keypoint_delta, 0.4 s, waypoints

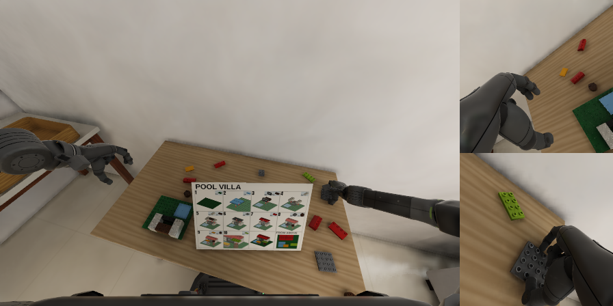R 501 719 372, 0 100 0, 35 0 94, 32, tips 17 16 108, 15 82 111, 6 44 65, -10 41 58, -22 41 52. L -368 411 302, 0 100 0, -26 0 -97, 68, tips 15 -5 124, 24 -89 126, 6 -88 125, -10 -40 66, -21 -39 60. Base. Head 0 47. Camera 724, 0 73 68, 100 0 0

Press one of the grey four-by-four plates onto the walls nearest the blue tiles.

R500472500506499513496499486t500511498i502486497m500502498r499501497l500500499 L500500500502500505499499496t500501500i500499500m500500500r500500500l499500499 B500500500
